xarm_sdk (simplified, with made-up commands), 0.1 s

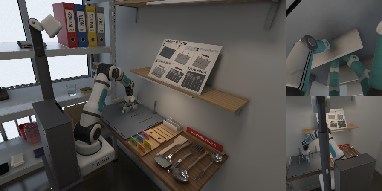R 593 322 35, 13 11 -99, 0 99 11, 18, tips 0 -17 146, 109 -36 133, 10 14 147, -10 14 146, -112 -37 130. Base. Camera -200 -707 748, 62 67 -41, 75 -66 6
arm.set_servo_cartesian([592.7, 321.9, 35.0, 173.5, 7.6, 179.3])
arm.set_gripper_position(96)
arm.move_thumb(0.0, -16.7, 146.4)
arm.move_index(109.1, -35.5, 132.6)
arm.move_middle(10.3, 13.8, 146.5)
arm.move_ring(-9.7, 13.9, 146.5)
arm.move_little(-111.9, -36.6, 129.7)
base.move(0.0, 0.0, 0.0)

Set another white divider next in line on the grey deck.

arm.set_servo_cartesian([590.3, 321.9, 44.5, 173.6, 10.0, 179.3])
arm.set_gripper_position(97)
arm.move_index(111.3, -36.6, 130.4)
arm.move_middle(9.9, 13.4, 147.1)
arm.move_ring(-9.7, 14.1, 146.4)
arm.move_little(-111.7, -36.5, 129.5)
base.move(0.0, -0.1, 0.0)
